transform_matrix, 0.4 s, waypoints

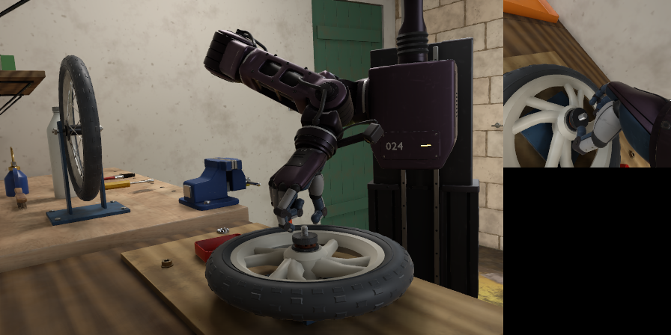R 504 -96 112, 0 0 -100, 95 -31 0, 27, tips 13 12 91, 13 67 91, 5 36 62, -8 34 55, -18 33 50. Base. Camera 1036 119 278, -87 -48 -12, -48 88 -6
matrix: 0.306 0.952 -0.002 0.504 0.952 -0.306 0.001 -0.096 0.001 -0.003 -1.000 0.112; gripper: 0.027; thumb: 0.013 0.012 0.091; index: 0.013 0.067 0.091; middle: 0.005 0.036 0.062; ring: -0.008 0.034 0.055; little: -0.018 0.033 0.050
base: 0.000 0.000 0.000

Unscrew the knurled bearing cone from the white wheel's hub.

matrix: 0.416 0.909 -0.004 0.503 0.909 -0.416 0.003 -0.096 0.001 -0.005 -1.000 0.089; gripper: 0.028; thumb: 0.013 0.011 0.091
